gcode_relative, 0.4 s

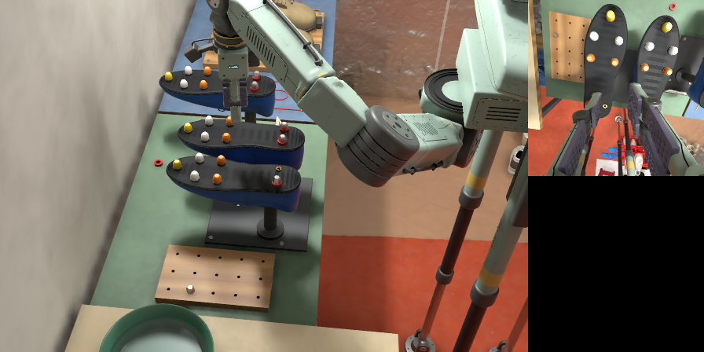R 640 40 1074, -1 0 -100, 18 -98 0, 34. Base. Camera 467 1027 1869, 9 -71 -70, -99 -12 0

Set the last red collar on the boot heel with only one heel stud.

G91 G1 X70.0 Y-47.4 Z-10.6 A0.0 B-0.1 C16.1 S34.4
